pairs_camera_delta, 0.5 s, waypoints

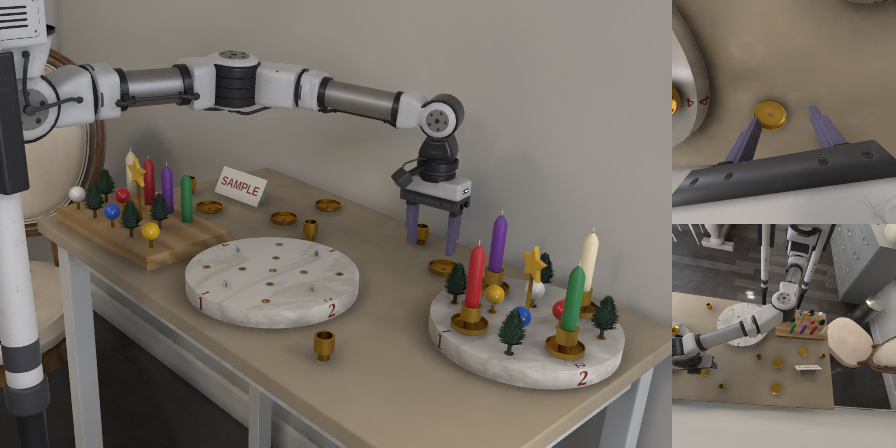R 165 32 1363, -3 93 36, -80 -24 54, 67. Base. Camera 575, 5 -93 -37

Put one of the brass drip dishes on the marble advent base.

position x=+22 y=+37 z=+5 rotation rx=+0.0 ry=+0.1 rz=+0.0 | base forward=+0 left=+0 turn_left=+0.0
